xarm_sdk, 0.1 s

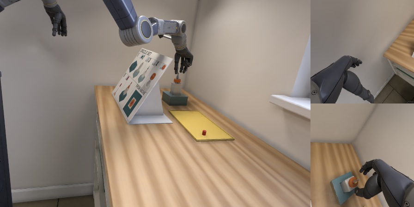R 674 -342 1017, 1 0 -100, 98 -17 1, 49, tips 15 15 125, 24 78 126, 6 79 125, -10 41 66, -21 39 59. L 387 199 1131, 0 -1 -100, -91 -42 0, 96, tips 15 12 123, 21 -106 124, 4 -106 125, -13 -107 122, -28 -104 102. Base. Camera -421 -699 1184, 88 38 -30, 43 -90 12
right.set_servo_cartesian([674.1, -341.9, 1016.8, 179.5, -0.1, 80.0])
right.set_gripper_position(430)
right.move_thumb(14.9, 15.0, 124.8)
right.move_index(24.0, 78.3, 125.5)
right.move_middle(5.9, 78.8, 125.1)
right.move_ring(-9.9, 40.7, 66.3)
right.move_little(-21.0, 39.2, 59.5)
left.set_servo_cartesian([386.6, 199.2, 1131.3, 179.8, -0.2, -65.2])
left.set_gripper_position(850)
left.move_thumb(15.1, 12.0, 123.1)
left.move_index(21.1, -105.7, 124.2)
left.move_middle(4.0, -106.2, 125.3)
left.move_ring(-12.5, -106.9, 121.5)
left.move_little(-28.1, -104.4, 102.2)
base.move(0.0, 0.0, 0.0)

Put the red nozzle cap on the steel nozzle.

right.set_servo_cartesian([662.9, -365.2, 1018.0, 179.6, -0.1, 79.9])
right.set_gripper_position(360)
right.move_thumb(15.4, 19.3, 124.3)
right.move_index(23.5, 75.3, 125.5)
right.move_middle(5.9, 76.3, 125.1)
right.move_ring(-10.0, 40.7, 65.9)
right.move_little(-21.4, 39.2, 58.8)
left.set_servo_cartesian([386.7, 199.3, 1131.2, 179.8, -0.2, -65.2])
base.move(0.0, 0.1, 0.0)
